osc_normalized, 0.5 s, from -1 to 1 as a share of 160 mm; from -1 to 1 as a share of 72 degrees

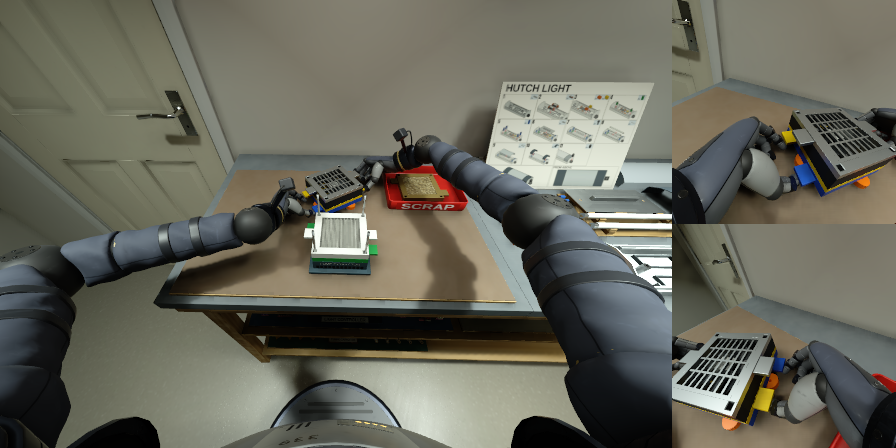R 685 -67 26, -39 61 -69, 88 47 -7, 27, tips 15 18 125, 15 75 126, 7 44 74, -10 40 66, -21 39 59. L 595 80 26, 40 -63 -66, -87 -48 -7, 26, tips 15 -18 125, 15 -75 125, 6 -44 75, -10 -40 66, -22 -39 59. Base. Head 0 48. Camera 129 0 466, 67 0 -74, 0 -100 0

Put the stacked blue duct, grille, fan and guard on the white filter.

[-0.006, 0.009, 0.021, 0.000, 0.000, 0.000, 0.45, 0.000, 0.000, 0.000, -0.001, 0.002, -0.007, 0.000, 0.000, 0.000, 0.000, 0.000, 0.000, 0.000, 0.000, 0.000, 0.002, -0.010, 0.017, 0.000, 0.000, 0.000, 0.45, 0.000, 0.000, 0.000, 0.000, 0.000, 0.000, 0.000, 0.000, 0.000, 0.000, 0.000, 0.000, 0.000, 0.000, 0.000, 0.000, 0.000, 0.000, 0.000, 0.000]
